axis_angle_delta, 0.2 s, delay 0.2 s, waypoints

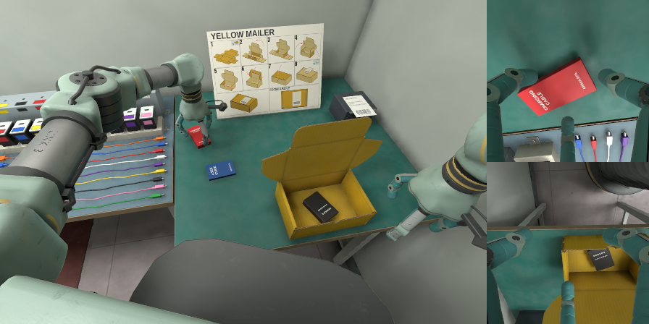R 366 -270 975, 3 0 -100, 17 99 1, 89, tips 0 -53 146, 46 26 147, -46 26 147. L 642 279 839, 0 0 -100, -75 -66 0, 78, tips 0 47 146, 41 -23 146, -40 -23 146. Base. Head 11 52. Camera 101 14 1419, 61 12 -79, 20 -98 0

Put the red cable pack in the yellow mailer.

right position: 0.0 -0.1 0.0; rotation: -0.04 -0.94 0.35 0.4; gripper: 8.9; thumb: 0.0 -0.1 0.0; index: 0.0 0.0 0.0; middle: 0.0 0.0 0.0
left position: 0.0 0.0 -2.2; rotation: 0.02 -0.34 -0.94 0.7; gripper: 7.8; thumb: 0.0 0.0 0.0; index: 0.0 0.0 0.0; middle: 0.0 0.0 0.0
base: 0.0 0.0 0.0
head: -0.1 0.0
